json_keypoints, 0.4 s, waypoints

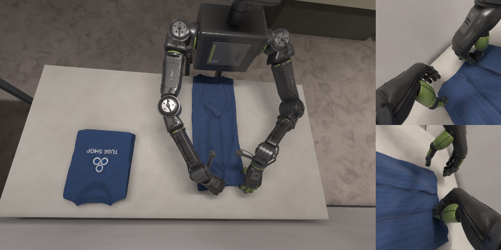R 647 -18 826, 1 0 -100, 46 89 1, 0, tips 15 40 126, 21 49 125, 4 50 127, -13 47 122, -28 49 109. L 634 114 869, 2 0 -100, -99 17 -2, 53, tips 15 -13 124, 21 -80 125, 4 -81 125, -13 -81 122, -27 -82 109. Base. Camera 644 -238 1740, -31 9 -95, 0 100 10
{"right": {"points": [645.9, -18.4, 946.5, 642.0, -26.9, 826.4, 651.1, -9.1, 826.5], "thumb": [15.3, 40.5, 125.6], "index": [20.6, 49.1, 125.2], "middle": [3.8, 49.9, 127.0], "ring": [-12.7, 47.1, 121.7], "little": [-27.9, 49.0, 109.0]}, "left": {"points": [631.2, 114.0, 988.9, 598.4, 120.3, 868.0, 670.0, 108.0, 869.8], "thumb": [15.4, -12.8, 124.2], "index": [21.1, -80.2, 125.3], "middle": [4.4, -80.6, 124.9], "ring": [-12.7, -81.0, 121.7], "little": [-27.3, -82.3, 109.4]}, "base": [0.0, 0.0, 0.000]}

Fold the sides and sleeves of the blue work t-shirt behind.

{"right": {"points": [644.5, -16.2, 942.7, 642.2, -22.3, 822.4, 651.4, -4.2, 823.0], "thumb": [15.4, 54.1, 121.1], "index": [20.4, 42.6, 122.6], "middle": [4.5, 43.8, 124.2], "ring": [-12.7, 47.8, 121.7], "little": [-27.8, 49.6, 108.9]}, "left": {"points": [631.8, 112.9, 988.9, 598.7, 119.6, 868.1, 670.3, 107.2, 869.7], "thumb": [15.2, -12.5, 124.4], "index": [21.1, -80.4, 125.3], "middle": [4.5, -80.6, 124.8], "ring": [-12.6, -81.2, 121.5], "little": [-27.3, -82.5, 109.4]}, "base": [-0.5, -0.2, -0.001]}
